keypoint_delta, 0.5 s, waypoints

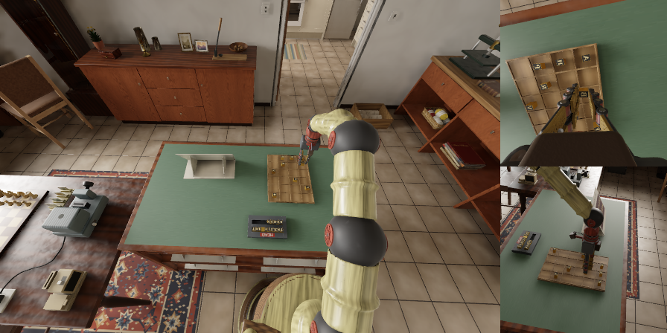R 304 856 668, 0 100 1, 99 1 -16, 19. Base. Camera 944, 0 81 59, 100 0 0

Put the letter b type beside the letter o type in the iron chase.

R422499377505498520480500491 B500500500
